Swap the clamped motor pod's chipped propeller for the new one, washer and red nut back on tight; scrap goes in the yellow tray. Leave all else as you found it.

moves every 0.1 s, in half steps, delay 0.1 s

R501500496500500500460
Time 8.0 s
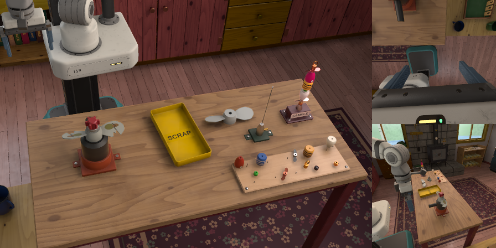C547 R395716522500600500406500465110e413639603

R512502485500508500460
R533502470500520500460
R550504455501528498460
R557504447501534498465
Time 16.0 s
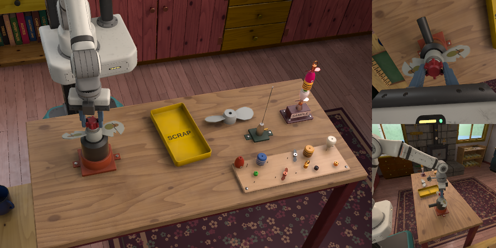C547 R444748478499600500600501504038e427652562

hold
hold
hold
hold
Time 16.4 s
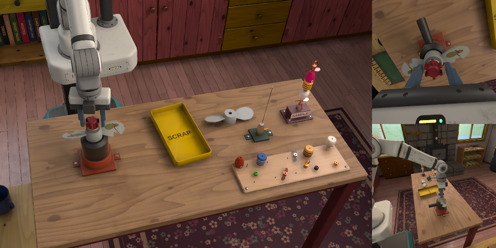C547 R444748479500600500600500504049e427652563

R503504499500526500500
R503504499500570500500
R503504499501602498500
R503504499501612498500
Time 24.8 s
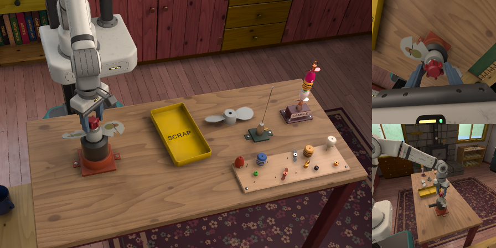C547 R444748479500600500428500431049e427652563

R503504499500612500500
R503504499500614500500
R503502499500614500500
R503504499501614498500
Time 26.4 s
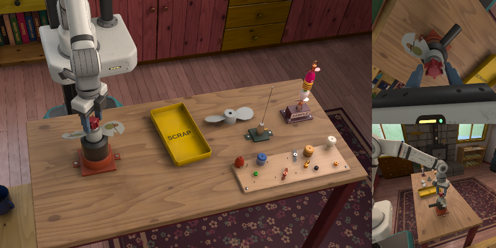C547 R444748479500600500547500588049e427652563

R503504499500500500460
R503504499500500500460
R503504499500500500460
R503504499500500500460
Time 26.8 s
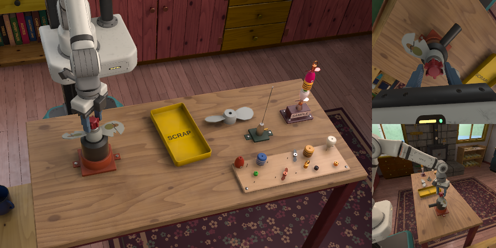C547 R444748479500600500547500588039e427652563

R503504499500500500461
hold
R503504499499492502500
R503502499499456502500
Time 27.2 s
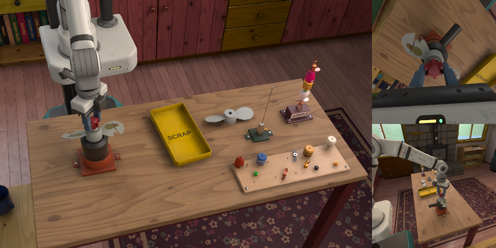C547 R444748479500600500546500589038e427652563

R503502499499416502500
R503502499499394502500
R503502499499390502500
R503502499499390502500
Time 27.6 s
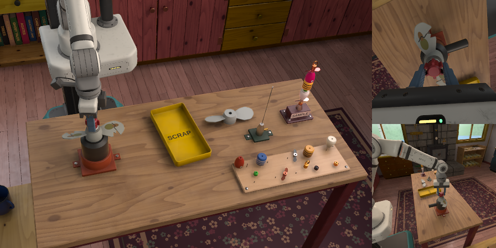C547 R444748479501600501478500597038e427652563

R503502497499390502500
R503502497497390501500
R503502497497390501500
R503502497497392501500
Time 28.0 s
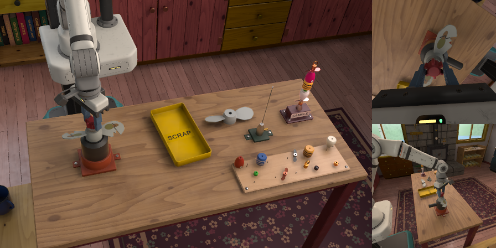C547 R444748479501600501414500551038e427652562

R503502497497392501500
R504502495497390501500
R504502495496390500500
R504502495496390500500
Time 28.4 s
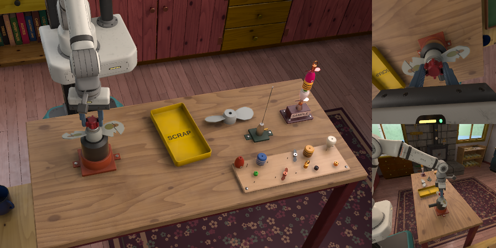C547 R444748479500600502403500474038e427652562

R506502496496390500500
R506502496496390499500
R506502496498390499500
R506502496498390499500
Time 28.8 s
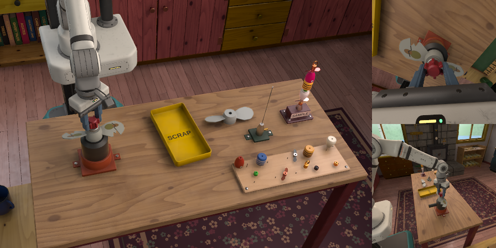C547 R444748479499600501452501412038e427652562

R506502496498390499500
R507502498498390499500
R507502498498390499500
R507502498499390497500
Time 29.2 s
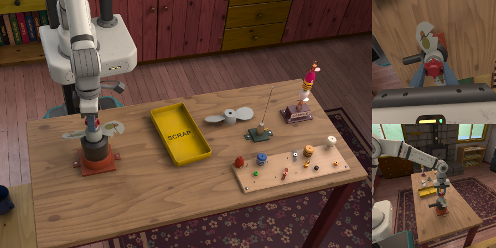C547 R444748479499600501530501405038e427652562

R507502498499390497500
R507502498498390499500
R506502500500390500500
R506502500501392498500
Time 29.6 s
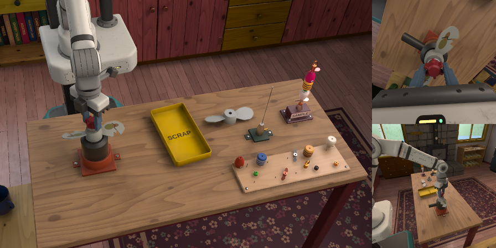C547 R444748479499600500590501456038e427652562

R506502500501398498500
R504504500500434500500
hold
hold
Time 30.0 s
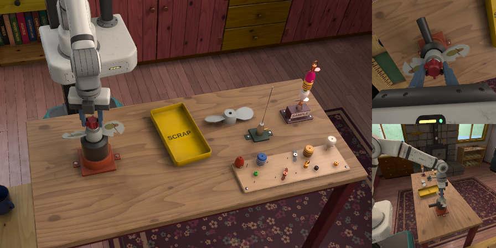C547 R444748478500600500600500503038e427652563

hold
R504504500500500500511
hold
hold
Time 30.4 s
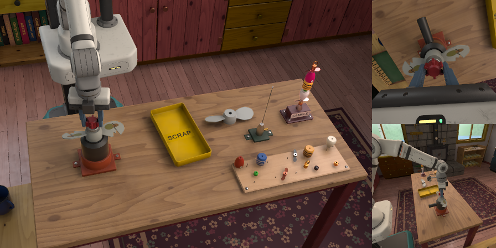C547 R444748479500600500600500503046e427652563

hold
R503502499500526500500
R503502499501570498500
R503502499501600498500
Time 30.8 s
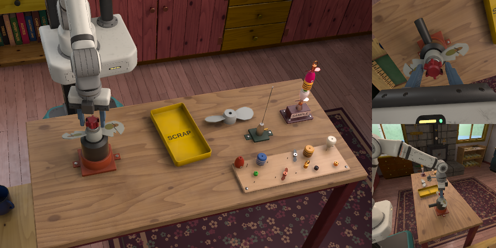C547 R444747479500600500598500480049e427652563

R503504499500612500500
R503504499500614500500
R503504499500614500500
R503504499502612501500
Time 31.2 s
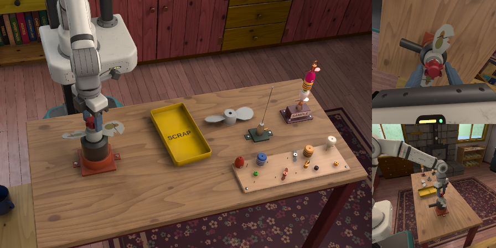C547 R444748479500600500552500414049e427652563

R504504500503612499500
R504504500500614500500
R503502499500614500500
R503502499500614500500
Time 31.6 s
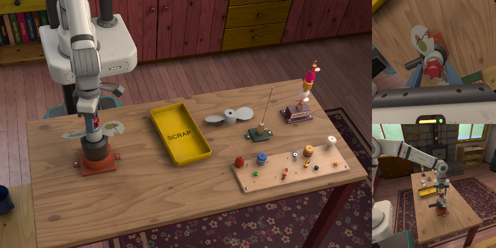C547 R444747479500600500472500404049e427652563

R503504499500614500500
R503504499500612500500
R503502499501612498500
R503504499501614498500
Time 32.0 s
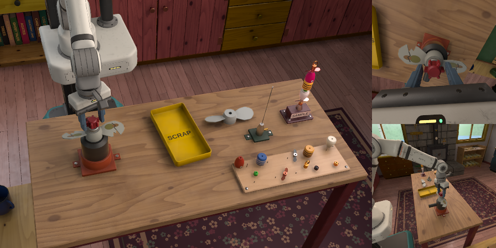C547 R444747479500600500410500456049e427652563

R503504499500614500500
R504504500500614500500
R504502500501612498500
R503502499501612498500
